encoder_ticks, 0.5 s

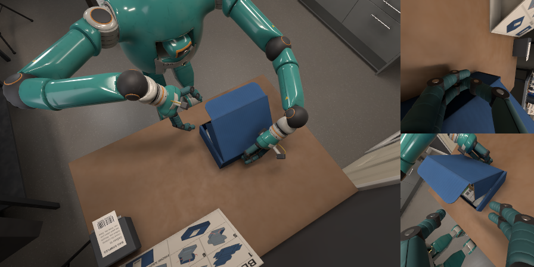R joints 102 79 -57 118 -70 60 -62, 475 -84 216, 17 60 -78, 63 -67 -39, 80, tips 0 -49 146, 12 48 146, -12 48 146. L joints 92 40 -50 56 -76 69 -70, 667 37 58, 7 -67 -74, -13 -74 66, 0, tips 0 -1 140, 12 -3 145, -12 -2 145. Torso joints 400. Base. Camera 780 -229 808, -35 20 -92, 47 89 1
3204,2945,1402,3396,1250,2732,1340,80,0,-49,146,12,48,146,-12,48,146,3090,2499,1475,2684,1185,2830,1253,0,0,-1,140,12,-3,145,-12,-2,145,400,0,0,2048

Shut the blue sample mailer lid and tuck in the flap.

3280,2916,1371,3417,1138,2811,1252,80,0,-49,146,12,48,146,-12,48,146,3091,2501,1476,2687,1185,2830,1255,0,0,6,143,12,-7,147,-12,-6,147,399,0,0,2048
